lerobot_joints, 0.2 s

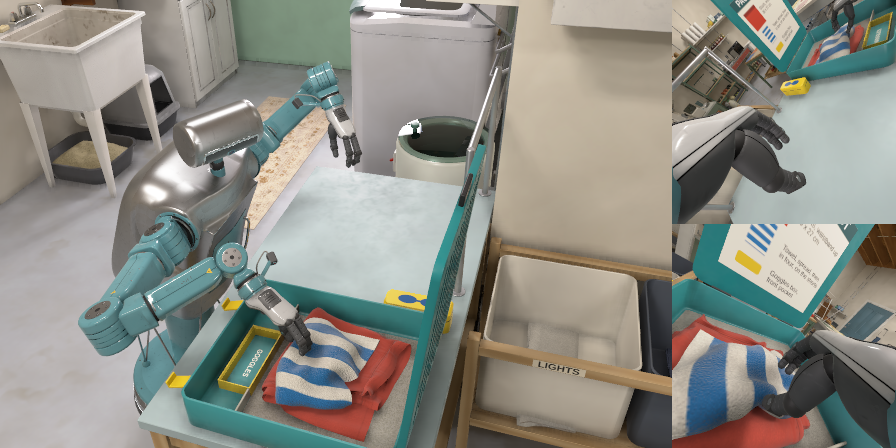R joints 136 84 -93 132 55 -85 81, 560 -392 899, 31 0 -95, 81 -52 27, 46, tips 16 16 124, 21 76 125, 4 77 125. L joints 152 58 -80 117 111 -84 33, 474 184 1022, 0 0 -100, -82 57 0, 50, tips 15 -14 125, 21 -79 126, 4 -79 126. Torso joints 68. Base. Camera 993 -1283 1893, -29 77 -57, 94 33 -4
{"right_j1.pos": 136.2, "right_j2.pos": 84.3, "right_j3.pos": -93.1, "right_j4.pos": 132.3, "right_j5.pos": 55.2, "right_j6.pos": -84.7, "right_j7.pos": 80.7, "right_grip.pos": 48, "right_thumb_x.pos": 16.1, "right_thumb_y.pos": 15.9, "right_thumb_z.pos": 124.0, "right_index_x.pos": 21.0, "right_index_y.pos": 76.3, "right_index_z.pos": 125.1, "right_middle_x.pos": 4.4, "right_middle_y.pos": 77.1, "right_middle_z.pos": 125.0, "left_j1.pos": 152.0, "left_j2.pos": 57.6, "left_j3.pos": -80.5, "left_j4.pos": 117.4, "left_j5.pos": 110.6, "left_j6.pos": -84.3, "left_j7.pos": 32.8, "left_grip.pos": 52, "left_thumb_x.pos": 15.1, "left_thumb_y.pos": -14.4, "left_thumb_z.pos": 124.6, "left_index_x.pos": 21.1, "left_index_y.pos": -79.2, "left_index_z.pos": 125.6, "left_middle_x.pos": 4.1, "left_middle_y.pos": -79.1, "left_middle_z.pos": 125.6, "t1.pos": 67.6, "forward.pos": 0.0, "left.pos": 0.0, "turn_left.pos": 0.0}

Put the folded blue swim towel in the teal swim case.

{"right_j1.pos": 137.9, "right_j2.pos": 84.2, "right_j3.pos": -90.9, "right_j4.pos": 128.6, "right_j5.pos": 61.3, "right_j6.pos": -83.4, "right_j7.pos": 71.4, "right_grip.pos": 51, "right_thumb_x.pos": 15.1, "right_thumb_y.pos": 13.9, "right_thumb_z.pos": 123.9, "right_index_x.pos": 21.1, "right_index_y.pos": 79.3, "right_index_z.pos": 125.1, "right_middle_x.pos": 4.4, "right_middle_y.pos": 79.1, "right_middle_z.pos": 125.0, "left_j1.pos": 152.0, "left_j2.pos": 57.6, "left_j3.pos": -80.5, "left_j4.pos": 117.4, "left_j5.pos": 110.6, "left_j6.pos": -84.3, "left_j7.pos": 32.8, "left_grip.pos": 52, "left_thumb_x.pos": 15.0, "left_thumb_y.pos": -14.6, "left_thumb_z.pos": 124.6, "left_index_x.pos": 21.0, "left_index_y.pos": -79.8, "left_index_z.pos": 125.6, "left_middle_x.pos": 4.1, "left_middle_y.pos": -79.0, "left_middle_z.pos": 125.6, "t1.pos": 67.6, "forward.pos": -0.1, "left.pos": 0.2, "turn_left.pos": 0.0}
